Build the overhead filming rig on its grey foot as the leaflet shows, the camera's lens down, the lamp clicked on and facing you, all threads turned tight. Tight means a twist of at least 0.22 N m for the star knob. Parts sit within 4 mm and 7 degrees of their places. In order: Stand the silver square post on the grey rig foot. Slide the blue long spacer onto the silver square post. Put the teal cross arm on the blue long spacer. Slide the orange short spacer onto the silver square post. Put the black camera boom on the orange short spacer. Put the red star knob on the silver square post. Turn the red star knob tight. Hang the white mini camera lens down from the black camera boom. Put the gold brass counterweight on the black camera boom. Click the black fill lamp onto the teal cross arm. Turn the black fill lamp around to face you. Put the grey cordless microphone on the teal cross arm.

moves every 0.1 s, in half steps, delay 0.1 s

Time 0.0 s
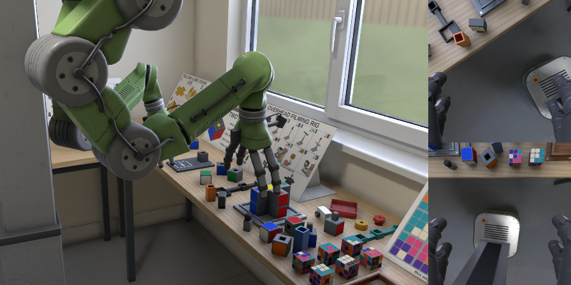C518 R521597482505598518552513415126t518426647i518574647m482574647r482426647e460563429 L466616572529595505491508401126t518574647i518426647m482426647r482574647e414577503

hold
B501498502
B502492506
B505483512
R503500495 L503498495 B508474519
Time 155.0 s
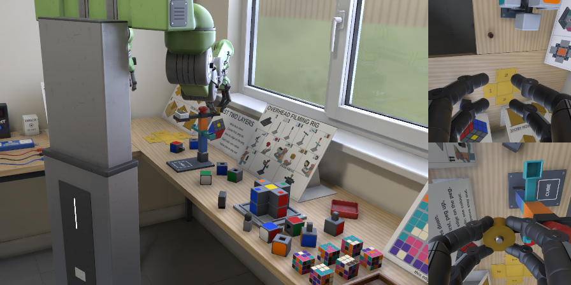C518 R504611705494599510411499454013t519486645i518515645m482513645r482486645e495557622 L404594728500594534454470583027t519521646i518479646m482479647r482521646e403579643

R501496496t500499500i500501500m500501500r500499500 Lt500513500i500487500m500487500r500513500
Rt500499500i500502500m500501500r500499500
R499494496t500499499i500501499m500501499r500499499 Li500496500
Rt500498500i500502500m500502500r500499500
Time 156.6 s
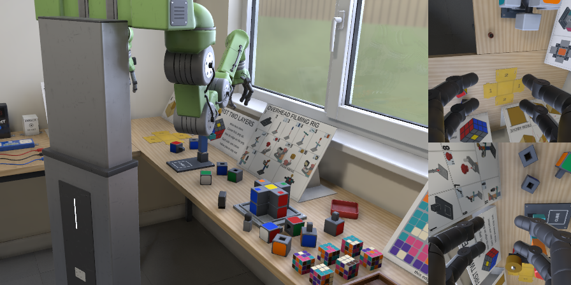C518 R526596672508596525411518458037t518474646i518526647m482526646r482473646e498571594 L404594728500594534454470583054t519535646i518465647m482465647r482535646e403579643

R552488421508500490500
R540492440505500493500
R525494464501502496500
R511498483
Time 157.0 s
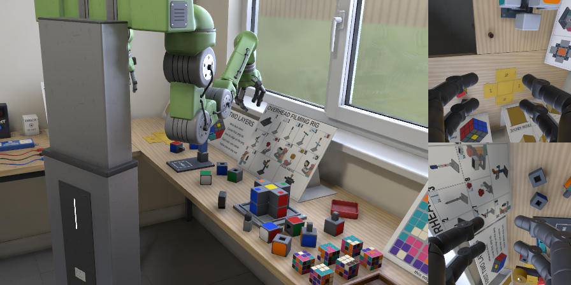C518 R536594658514594531412526460037t518474646i518526647m482526646r482473646e499576581 L404594728500594534454470583054t519535646i518465647m482465647r482535646e403579643

hold
hold
hold
hold
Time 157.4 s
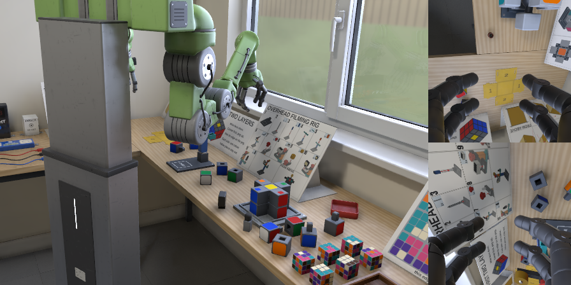C518 R537594657515594530412527460037t518474646i518526647m482526646r482473646e499576579 L404594728500594534454470583054t519535646i518465647m482465647r482535646e403579643

Re505522511
R503500495 L503496493
R503500495
hold
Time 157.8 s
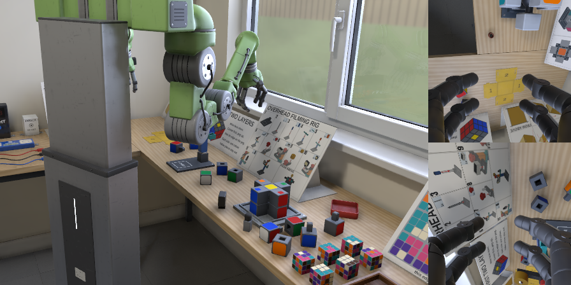C518 R537594657515594530412526460037t518474646i518526647m482526646r482473646e499577580 L405594727500594534454470583054t519535646i518465647m482465647r482535646e403579643

hold
Re501512506
B497499494
B490497482
B482495467
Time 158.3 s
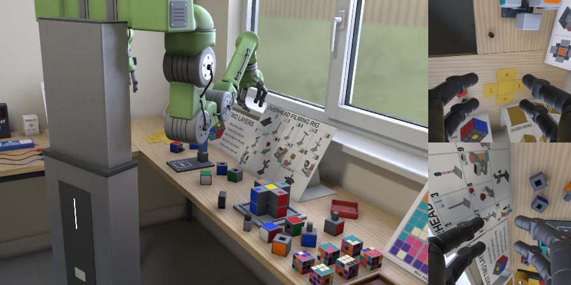C518 R538594655515594530412526462037t518474646i518526647m482526646r482473646e500578577 L407594727501594534455470584054t519535646i518465647m482465647r482535646e404579642

B475493454
B468492443
B463491434
B461491428
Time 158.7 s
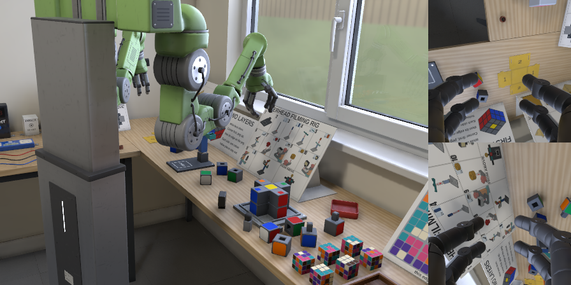C518 R546594632519594528408527473037t518474646i518526647m482526646r482473646e498578561 L424594719505594534465470589054t519535646i518465647m482465647r482535646e410579636

B460491426
B461491428
B463491433
B467492441
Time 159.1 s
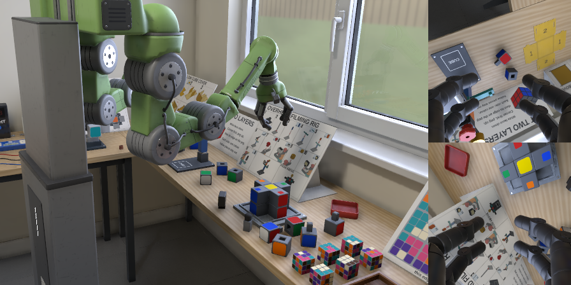C518 R551594589524594524404526493037t518474646i518526647m482526646r482473646e490578531 L451594701512594532485470594054t519535646i518465647m482465647r482535646e420579623

B473493451
B481495464
B489497479
hold
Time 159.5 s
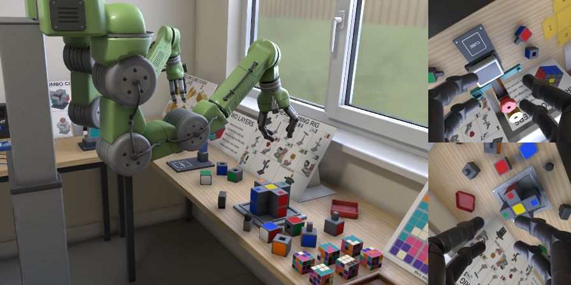C518 R550594559528594520404527507037t518474646i518526647m482526646r482473646e481578511 L467593685516594530499470595054t519535646i518465647m482465647r482535646e426579612

hold
hold
hold
hold
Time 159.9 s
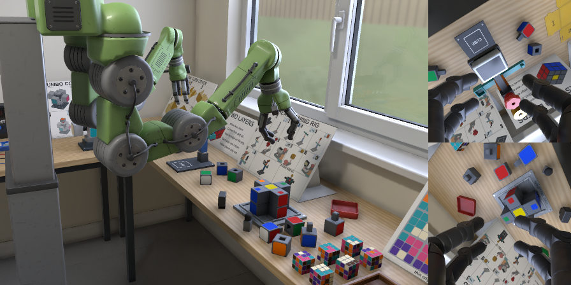C518 R550594558528594519404526509037t518474646i518526647m482526646r482473646e480578510 L469594685517594529500470595054t519535646i518465647m482465647r482535646e426579612

hold
hold
hold
hold
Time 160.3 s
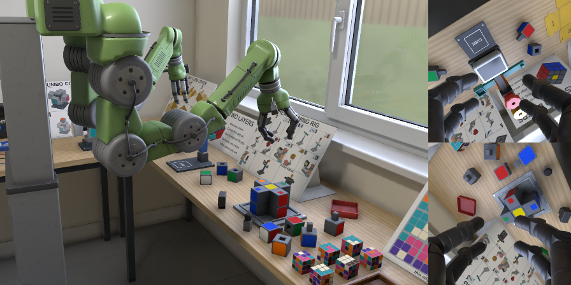C518 R549594558528594519404527509037t518474646i518526647m482526646r482473646e479578509 L468593684517594530500470595054t519535646i518465647m482465647r482535646e426579611

hold
L505504478499492496500
L514512454496484493500
L525520429494476491500
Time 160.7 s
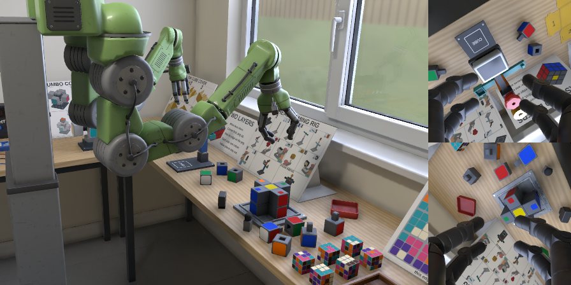C518 R550594558528594519404527509037t518474646i518526647m482526646r482473646e479578509 L469594683517594530498470595054t519535646i518465647m482465647r482535646e426580610

L536528412491468488500
L540534403489464486500
L537536401487462487500
L535536402487462489500
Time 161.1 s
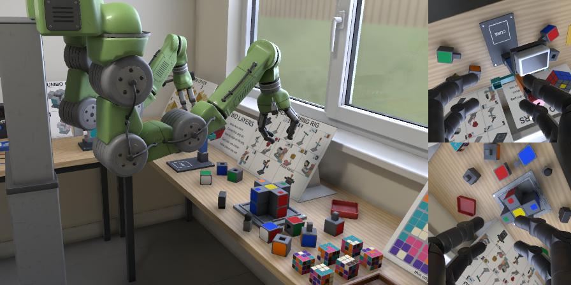C518 R550594558528594519404526509037t518474646i518526647m482526646r482473646e479578509 L476600666519594529475477594054t519535646i518465647m482465647r482535646e425588600

L537538401486464491500
L536540404486464491500e493522461
L536542404484462491500e490516463
L536544404484462493500e493512467
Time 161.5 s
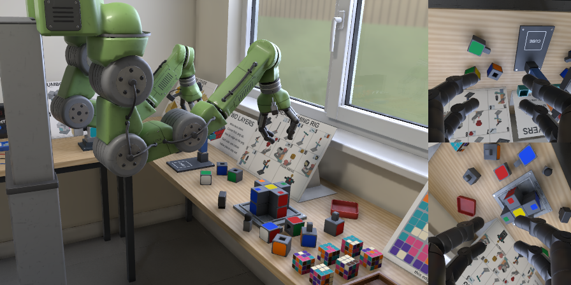C518 R550594558528594519404526509037t518474646i518526647m482526646r482473646e479578509 L484608645519595526448487585054t519535646i518465647m482465647r482535646e423594591

L534544404483462496500e496508472
L534546406483462498500e501506477
L535546408481464498500e506506482
L537550410482464500500e511504485
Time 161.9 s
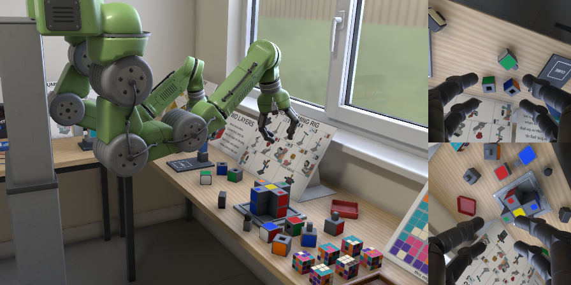C518 R550594558528594519404526509037t518474646i518526647m482526646r482473646e479578509 L492618625515597520426498567054t519535646i518465647m482465647r482535646e422597584

L538554412482462502500e520506487
L539558416482460504500e527512492
L540562421483460506500
L543566427483462508500
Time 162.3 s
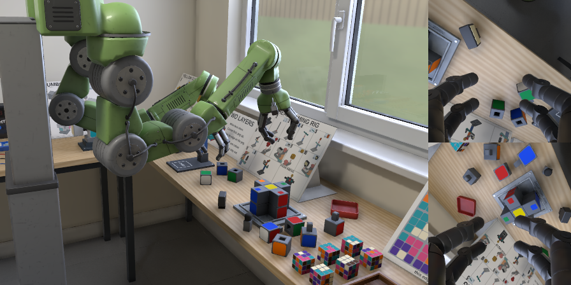C518 R550594558528594519404527509037t518474646i518526647m482526646r482473646e479578509 L500630606509599511410503543054t519535646i518465647m482465647r482535646e426598582

L540566434483464508500
L531554448487470505500
L523536464491480504500
L511516483494490501500
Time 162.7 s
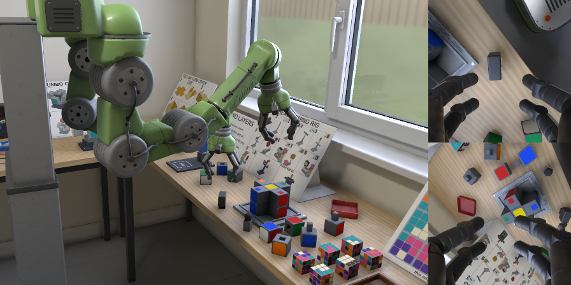C518 R550594558528594519404526509037t518474646i518526647m482526646r482473646e480578510 L508643592500600503402500518054t519535646i518465647m482465647r482535646e435604580

hold
hold
L498498500
hold
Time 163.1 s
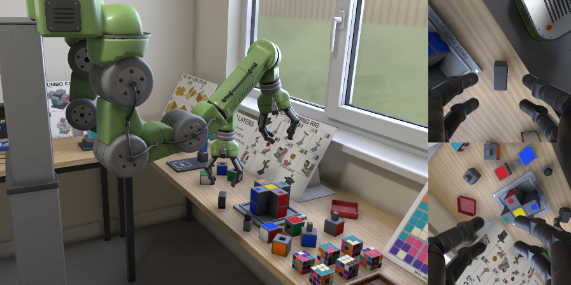C518 R550594558528594519404527509037t518474646i518526647m482526646r482473646e479578509 L510645590500600500401500514054t519535646i518465647m482465647r482535646e436605580

hold
L500500502
hold
L498500502
hold
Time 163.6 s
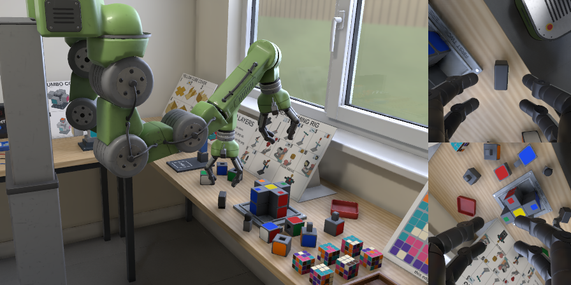C518 R550594558528594519404526509037t518474646i518526647m482526646r482473646e480578509 L510646590500600500401500514054t519535646i518465647m482465647r482535646e437605580

hold
hold
L496518499t500496500i500505500m500505500r500495500
L496538499
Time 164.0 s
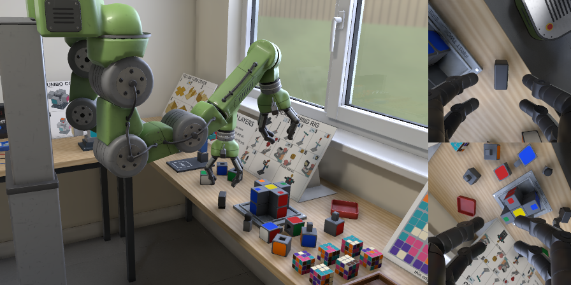C518 R550594558528594519404526509037t518474646i518526647m482526646r482473646e480578509 L510646590500600500401500514054t519535646i518465647m482465647r482535646e437605580

L496552499500502500500t500496500i500505500m500505500
L496554499t500496500i500505500m500505500r500495500
L496546499t500496500i500505500m500505500
L498532498500500498500t500496500i500505500m500505500r500495500
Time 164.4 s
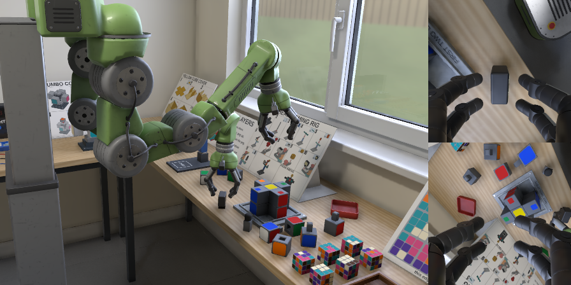C518 R550594558528594519404526509037t518474646i518526647m482526646r482473646e480578509 L509657590499600500401499515042t519530646i518472647m482471647r482529646e435610580

L498518498t500496500i500505500m500505500r500496500
Lt500496500i500505500m500505500r500496500
L498502498t500496500i500505500m500505500r500496500
Lt500496500i500505500m500505500r500496500
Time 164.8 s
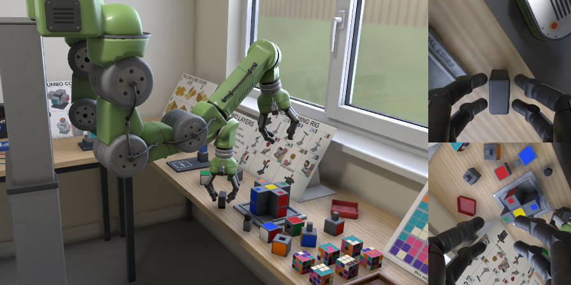C518 R550594558528594519404526509037t518474646i518526647m482526646r482473646e480578509 L509661590500600500401500515031t519525646i518478647m482477647r482524646e434612580

Lt500496500i500505500m500505500r500496500
Lt500496500i500505500m500505500r500496500
L498500500t500496500i500505500m500505500r500496500
Lt500501500i500501499m500502499r500499500
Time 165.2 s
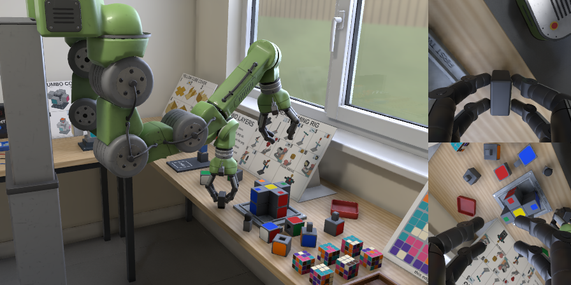C518 R550594558528594519404526509037t518474646i518526647m482526646r482473646e480578509 L509661590500600500401500515022t519520646i518482647m482482647r482520646e434612580

Lt500489496i500518492m500518492r500483493
L498498500t500477489i500533481m500534481r500467483
L498494500t500469483i500542473m500542472r500457473
L500478500t500470484i500540474m500541474r500458474
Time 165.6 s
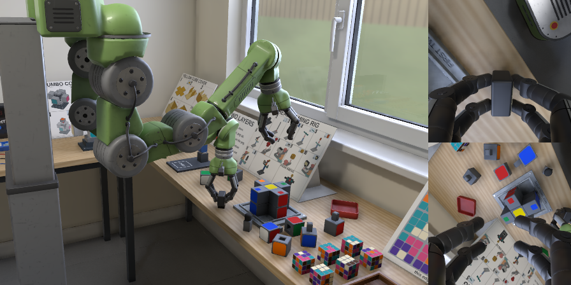C518 R550594558528594519404526509037t518474646i518526647m482526646r482473646e480578509 L509661590500600500401500515018t519519646i518485645m482485646r482519646e434612580

L498460500
L499442513502508498500
L498432529503516495500
L500430553507530494500
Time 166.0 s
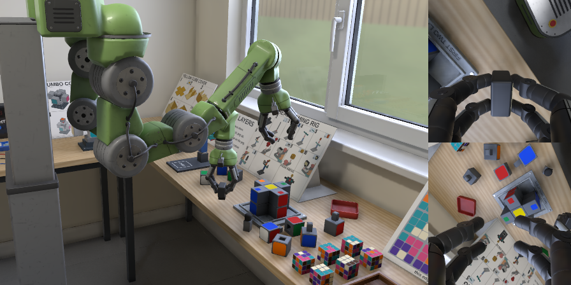C518 R550594558528594519404526509037t518474646i518526647m482526646r482473646e480578509 L509652592502600500402501519017t519518645i518485645m482485645r482518645e434609580

L500434574511542493500
L500438584513546493500
L501438586514548491500
L500438584515548493500
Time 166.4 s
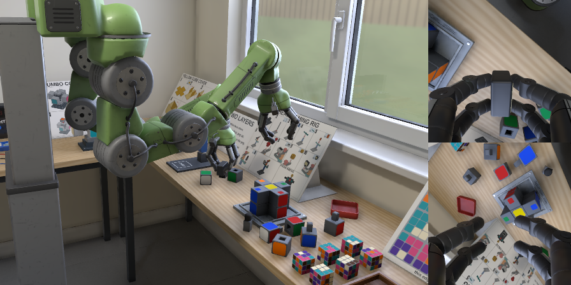C518 R550594558528594519404526509037t518474646i518526647m482526646r482473646e480578509 L510638608508599506412504547017t519518645i518485645m482485645r482518645e435603584

L500438584515548495500
Re502502502 L501438586516548497500e510460526
L499438586516546498500
L497438587516546500500
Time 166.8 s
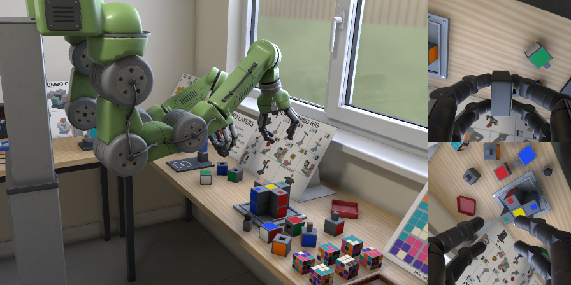C518 R550594558528594519404526509037t518474646i518526647m482526646r482473646e480578510 L510625627516598512434501575017t519518645i518485645m482485645r482518645e436596589

L493442588515546501500
L491442588513546503500
L487442587513548503500
L479444589513548505500
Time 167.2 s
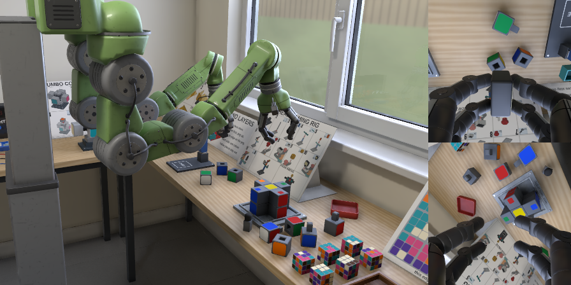C518 R550594558528594519404526509037t518474646i518526647m482526646r482473646e480578510 L509613646519597515464492593017t519518645i518485645m482485645r482518645e439587597

L473446588512546508500
L468450587510546508500
L464452586508546508500
L456456586508546510500
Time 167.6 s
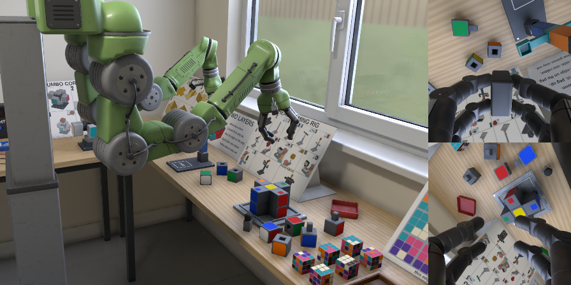C518 R550594558528594519404526509037t518474646i518526647m482526646r482473646e480578510 L503602665519597515498485599017t519518645i518485645m482485645r482518645e440577607

L449460585507546513500
L443466582505548513500
L438472581503548514500
L438480581501546514500
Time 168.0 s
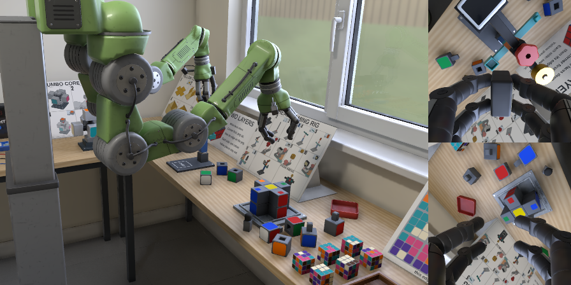C518 R550594558528594519404527509037t518474646i518526647m482526646r482473646e480578509 L492594684515598512534483593017t519518645i518485645m482485645r482518645e439565619

L441488583501546514500e498466566
L449506585499548513500e504482571
L459526583497548513500e508488572
L479552570497546513500e514496564
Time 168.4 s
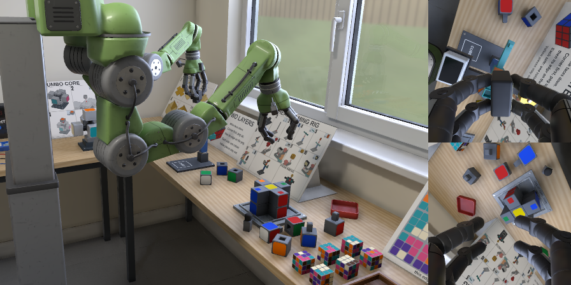C518 R550594558528594519404527509037t518474646i518526647m482526646r482473646e480579510 L481594702509599506565490575017t519518645i518485645m482485645r482518645e438556633

Re500492498 L498576554497544513500e522508554
L507586541496538511500
L509582531499530506500
L505568515500516502500
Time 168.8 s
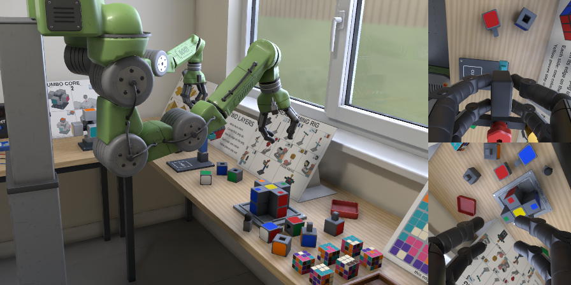C518 R550594558528594519404527509037t518474646i518526647m482526646r482473646e479578509 L479610714500600499585501552017t519518645i518485645m482485645r482518645e442555645

L505548503
L502526498
hold
hold
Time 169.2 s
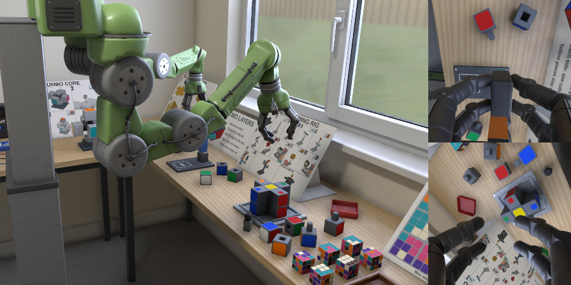C518 R550594558528594519404527509037t518474646i518526647m482526646r482473646e479578509 L480620716500600499587501549017t519518645i518485645m482485645r482518645e443557648

L499498496502500500500
Li500540476m500540475
L499498494
L500498492502502500500
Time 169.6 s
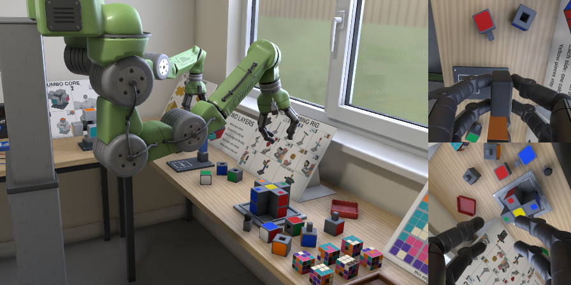C518 R550594558528594519404526509037t518474646i518526647m482526646r482473646e479578509 L480620716500600500587500549017t519518645i518485645m482485645r482518645e443558647

L500500490
L498508490502500502500
L498514492
L499518494
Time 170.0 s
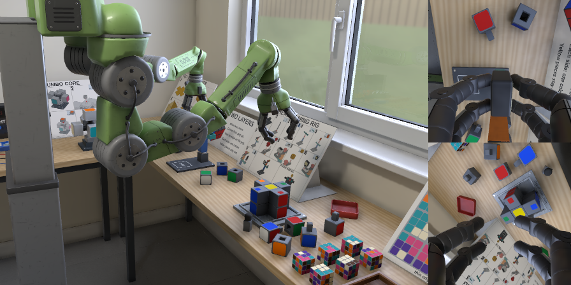C518 R550594558528594519404526509037t518474646i518526647m482526646r482473646e479578509 L480622715499600501588500548017t519518645i518485645m482485645r482518645e443561646

L499516496
L497516497
L497516497
L499520494
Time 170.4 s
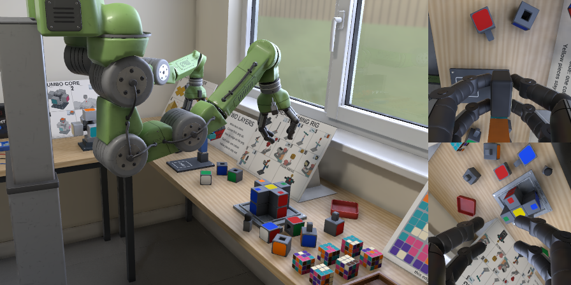C518 R550594558528594519404527509037t518474646i518526647m482526646r482473646e479578509 L480625715499600502588500548017t519518645i518485645m482485645r482518645e443563646

L499526494
L498526492
hold
Li500541474m500541474r500460476
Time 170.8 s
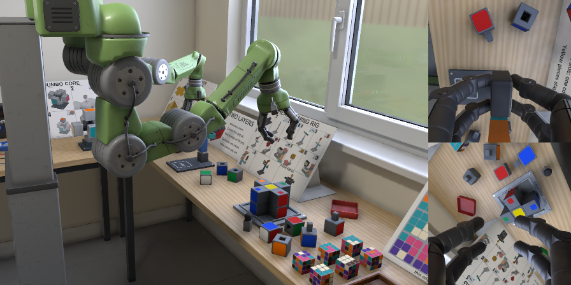C518 R549594557528594519404527509037t518474646i518526647m482526646r482473646e479578509 L480625715500600503588499548017t519518645i518485645m482485645r482518645e443563646

L500524492
hold
hold
L500504490500498502500
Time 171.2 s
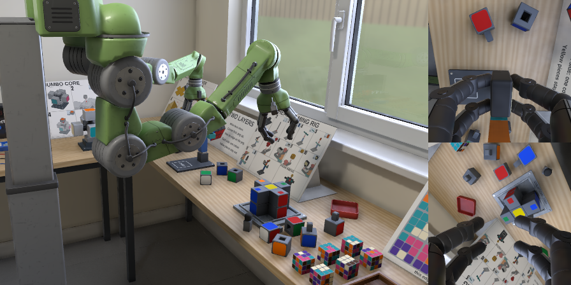C518 R549594557528594519404527509037t518474646i518526647m482526646r482473646e479578509 L480625715500600502588499548017t519518645i518485645m482485645r482518645e443563647

L499488488502498502500
L500488490502498502500
L499490494
hold
